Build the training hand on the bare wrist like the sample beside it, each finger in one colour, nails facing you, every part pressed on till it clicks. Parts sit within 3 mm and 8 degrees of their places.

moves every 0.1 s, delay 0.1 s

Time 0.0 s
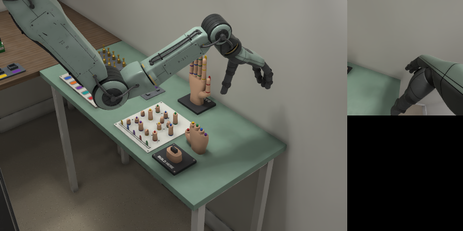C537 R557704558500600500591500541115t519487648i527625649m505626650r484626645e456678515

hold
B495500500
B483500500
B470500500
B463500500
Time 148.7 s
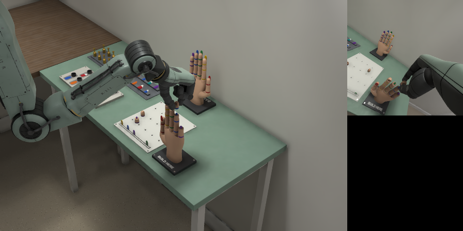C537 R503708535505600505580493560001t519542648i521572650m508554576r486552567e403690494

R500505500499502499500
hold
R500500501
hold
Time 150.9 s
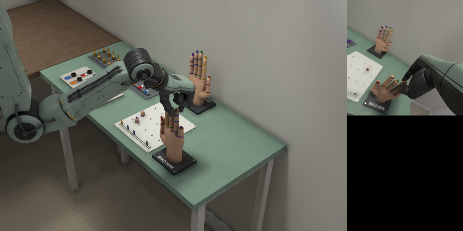C537 R503712536504600505581494558004t519540648i521574650m508554576r486552567e401690493

Ri499501500
Rt500494500i499505500m500500501r500500501
Rt500491500i499508500m500500502r500498505
Rt501489500i499510500m500499508r500499506
Rt500489500i499510500m500499506r500499506
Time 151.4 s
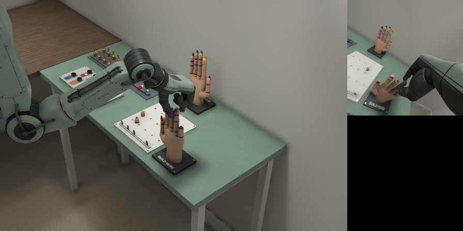C537 R503712536504600505581494558016t519532649i520582650m508553579r487551572e401690493

Rt500493500i499506500m500497506r500499506
Rm500498505r500498505
Rm500499504r500498504
hold
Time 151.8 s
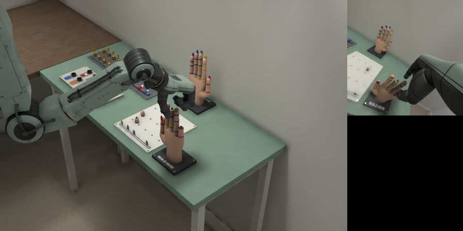C537 R503712536504600505581494558024t519525649i519588650m508550586r487549578e401690493

Rm500501502
Rr500500501
Rm500501502
hold
Rm500501501
R501499500498499501500
R502499501496499503500
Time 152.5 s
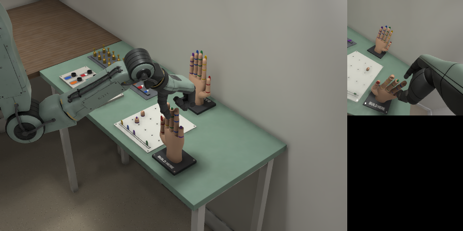C537 R503712535504600504581495558026t519525649i519588650m508552589r487548580e402690493

R502499501496499504500
R501499501
hold
hold
